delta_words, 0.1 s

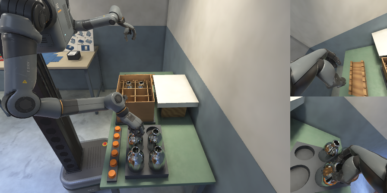R -44 659 539, 0 100 0, 89 0 -45, 31, tips 17 21 123, 25 68 124, 6 70 124, -13 40 61. L -116 379 1253, 1 100 0, -79 1 -61, 44, tips 17 -16 124, 26 -77 124, 6 -77 125, -13 -40 66. Base. Camera 832, 1 61 79, 100 -1 0

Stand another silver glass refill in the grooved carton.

R up 17 tipaway 0 close 15t501515497i499493498m500492497r500500498 L right 0 open 1t500500500i500500500m500499500r500500500 B500500500
